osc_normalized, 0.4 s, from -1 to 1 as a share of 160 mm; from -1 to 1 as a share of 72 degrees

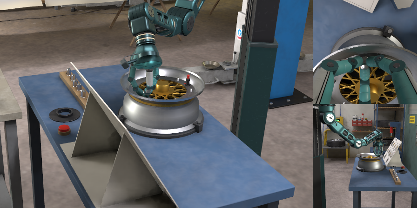R 311 512 128, 0 -1 -100, 31 -95 1, 9, tips 0 -13 151, 10 6 151, -11 7 151. Base. Camera 265 2001 813, 1 -90 -44, -100 -3 4

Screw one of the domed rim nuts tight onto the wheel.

[-0.005, 0.002, 0.055, 0.003, 0.000, -0.123, 0.87, 0.000, -0.134, 0.078, 0.161, 0.092, 0.120, -0.175, 0.100, 0.126, 0.000, 0.000, 0.000]
